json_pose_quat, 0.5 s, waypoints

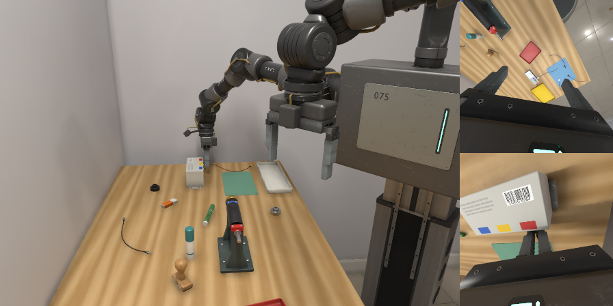R 48 -796 52, 16 18 -97, -63 -74 -24, 8. L 451 -74 387, 0 0 -100, 0 100 0, 110. Base. Camera 964 261 635, -66 -66 -36, -71 71 0
{"right": {"position": [0.048, -0.796, 0.052], "rotation": [0.114, -0.931, 0.343, -0.045], "gripper": 0.008}, "left": {"position": [0.451, -0.074, 0.387], "rotation": [0.001, 0.000, -1.000, 0.000], "gripper": 0.110}, "base": [0.000, 0.000, 0.000]}

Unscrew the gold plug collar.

{"right": {"position": [0.051, -0.792, 0.052], "rotation": [-0.253, -0.903, 0.333, 0.093], "gripper": 0.004}, "left": {"position": [0.451, -0.073, 0.386]}, "base": [0.001, 0.000, -0.001]}
